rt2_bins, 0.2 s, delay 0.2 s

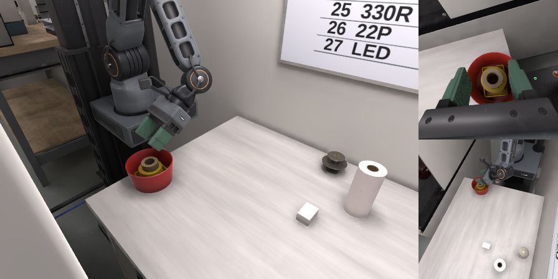R 365 -131 131, -8 -81 -58, -100 9 0, 58. Camera 861 -391 483, -60 57 -56, 70 71 -3

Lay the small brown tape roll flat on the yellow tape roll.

0 129 140 139 128 128 128 0
